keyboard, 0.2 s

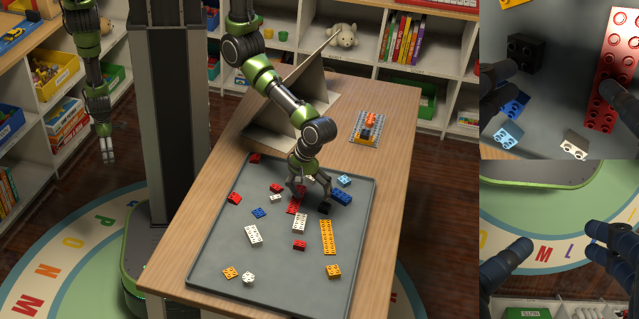R -469 1362 1588, 10 92 -37, 23 -39 -89, 45, tips 0 -32 145, 12 30 147, -12 30 147. L 227 1166 1197, 29 95 -10, -90 31 31, 72, tips 0 45 145, 12 -44 147, -12 -44 146. Base. Camera 1989, 1 65 76, 100 -1 0

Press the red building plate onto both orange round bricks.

L> d6 w5
